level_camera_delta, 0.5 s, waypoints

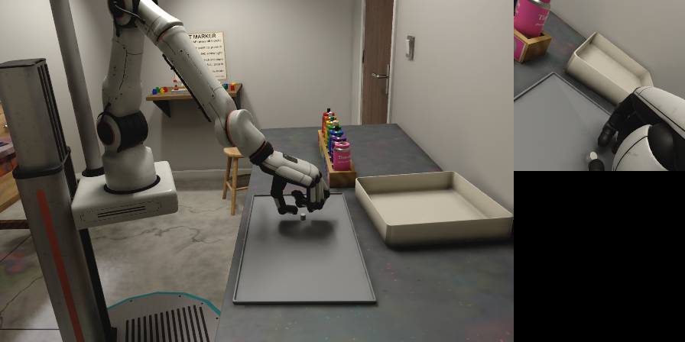R 91 495 957, 9 100 0, 99 -9 -5, 10, tips 24 44 155, 25 89 156, 9 62 105, -14 57 94, -30 56 85. Base. Camera 517, -2 36 93, 100 6 0

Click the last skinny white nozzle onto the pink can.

R500500502500500500499t500500499i500500500m500500500l500500500 B500499500
